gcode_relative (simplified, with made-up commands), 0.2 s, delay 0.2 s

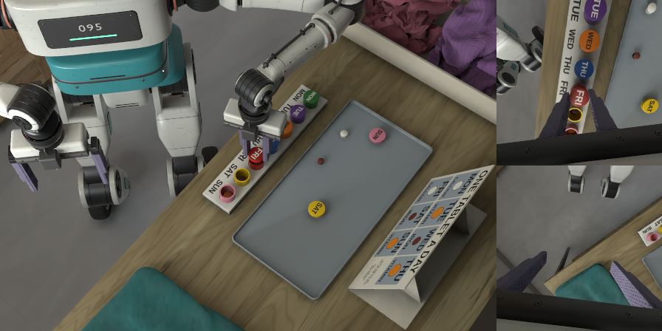R 465 -57 282, 0 0 -100, 0 100 0, 128. L 327 324 70, 0 0 -100, 44 90 0, 37. Base. Camera 1179 257 1562, -48 3 -88, 11 99 -3

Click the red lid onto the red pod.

T2 G91 G1 X0.0 Y-0.1 Z-1.5 A0.0 B0.0 C0.0 S0.0
